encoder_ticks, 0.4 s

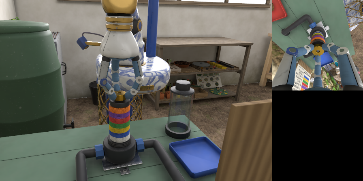R joints 43 32 35 98 -22 57 -121, 513 -137 193, 0 -1 -100, -52 86 -1, 25, tips 0 -19 146, 19 10 146, -18 11 146. Torso joints 559. Base. Camera 978 -230 386, -89 26 -37, 27 96 3
2535,2407,2449,3162,1803,2699,674,25,0,-19,146,19,10,146,-18,11,146,559,0,0,2048

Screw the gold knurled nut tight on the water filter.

2432,2379,2310,3160,1890,2683,1206,11,0,3,133,-11,-6,126,11,-7,126,559,0,0,2048
